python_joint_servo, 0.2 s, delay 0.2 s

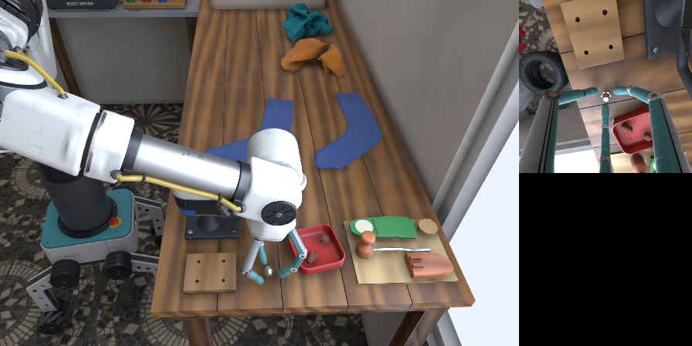R joints -40 108 18 75 -69 66 132, 499 -588 20, 0 0 -100, 78 62 0, 36, tips 0 -24 199, 21 12 200, -21 12 200. Torso joints 274. Base. Camera 384 -1011 710, 16 70 -70, 98 -21 1
arm.servo_j([-0.696, 1.894, 0.308, 1.313, -1.200, 1.145, 2.311])
arm.gripper.move(0.036)
arm.move_thumb(0.000, -0.024, 0.199)
arm.move_index(0.021, 0.012, 0.200)
arm.move_middle(-0.021, 0.012, 0.200)
torso.move(0.274)
base.move(0.000, 0.000, 0.000)

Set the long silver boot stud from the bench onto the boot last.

arm.servo_j([-0.695, 1.896, 0.296, 1.317, -1.194, 1.135, 2.390])
arm.gripper.move(0.018)
arm.move_thumb(0.000, -0.012, 0.200)
arm.move_index(0.013, 0.007, 0.200)
arm.move_middle(-0.014, 0.008, 0.199)
